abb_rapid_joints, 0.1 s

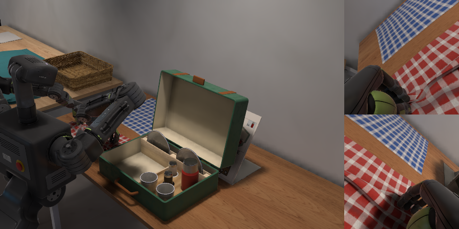R joints 114 2 -116 111 70 -76 124, 418 41 26, 0 1 -100, 98 -18 0, 41, tips 15 19 124, 21 74 126, 4 77 125, -12 76 122, -28 78 109. L joints 105 70 -109 124 63 -59 53, 456 263 42, 0 2 -100, -99 17 1, 0, tips 15 -38 125, 21 -53 126, 4 -49 126, -13 -47 122, -27 -49 110. Torso joints 286. Base. Camera -696 -1196 1021, 71 54 -46, 61 -79 1
T_ROB_R: MoveAbsJ [114.0,2.2,-115.8,111.5,70.1,-76.5,123.9], vmax, fine, tool0;
T_ROB_R: g_MoveTo 41.2;
T_ROB_R: Set_thumb [15.0,19.4,124.2];
T_ROB_R: Set_index [20.8,74.3,125.6];
T_ROB_R: Set_middle [4.4,77.1,125.0];
T_ROB_R: Set_ring [-12.3,76.3,121.5];
T_ROB_R: Set_little [-27.8,78.2,109.1];
T_ROB_L: MoveAbsJ [105.0,70.1,-108.5,123.9,62.6,-59.2,52.6], vmax, fine, tool0;
T_ROB_L: g_MoveTo 0.0;
T_ROB_L: Set_thumb [15.4,-38.5,125.4];
T_ROB_L: Set_index [21.1,-52.8,125.9];
T_ROB_L: Set_middle [4.1,-48.8,126.5];
T_ROB_L: Set_ring [-12.8,-46.9,121.5];
T_ROB_L: Set_little [-27.1,-48.5,109.6];
Set_torso [286.4];
Set_base [0.0,0.0,0.0];

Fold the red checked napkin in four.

T_ROB_R: MoveAbsJ [113.1,1.9,-116.4,110.7,69.8,-76.2,123.5], vmax, fine, tool0;
T_ROB_R: g_MoveTo 40.5;
T_ROB_R: Set_thumb [15.0,18.4,124.2];
T_ROB_R: Set_index [20.8,75.3,125.7];
T_ROB_R: Set_middle [4.4,75.1,125.0];
T_ROB_R: Set_ring [-12.4,76.1,121.5];
T_ROB_L: Set_thumb [17.0,-58.9,117.9];
T_ROB_L: Set_index [20.2,-42.9,122.1];
T_ROB_L: Set_middle [4.9,-41.6,123.0];
T_ROB_L: Set_ring [-12.8,-47.2,121.5];
T_ROB_L: Set_little [-27.0,-48.5,109.5];
Set_base [0.1,0.1,0.0];
